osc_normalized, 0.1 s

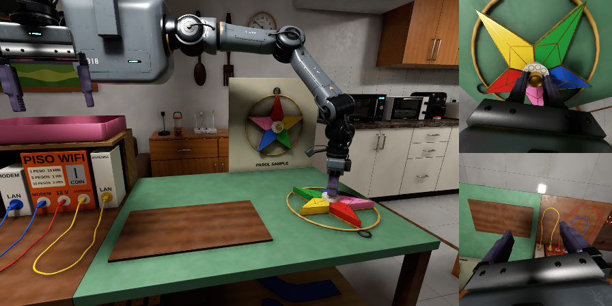R 458 36 377, 2 6 -100, 42 -91 -4, 94. L 203 731 65, 0 0 -100, -89 45 0, 34. Base. Camera 885 326 396, -96 6 -27, 6 100 0

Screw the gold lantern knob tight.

[0.000, 0.000, 0.000, 0.000, 0.000, 0.000, -1.00, 0.000, 0.000, 0.000, 0.000, 0.001, -0.005, 0.44, 0.000, 0.000, 0.000]
